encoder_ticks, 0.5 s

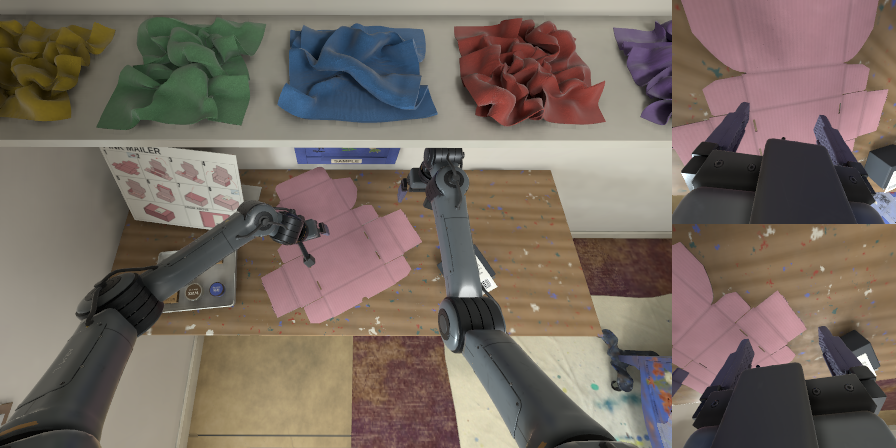R joints 29 0 0 67 0 -96 0, 595 -242 189, 0 0 -100, 0 -100 0, 94. L joints 40 25 -68 78 -51 -38 126, 500 80 107, 24 -20 -95, 20 -95 25, 94. Torso joints 729. Base. Camera 216 0 937, 36 0 -93, 0 -100 0
2379,2046,2043,2808,2050,957,2052,94,2507,2337,1276,2934,1466,1614,3477,94,729,0,0,2048

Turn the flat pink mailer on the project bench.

2379,2046,2043,2807,2049,958,2051,94,2589,2378,1159,2891,1355,1716,3713,94,730,0,0,2048
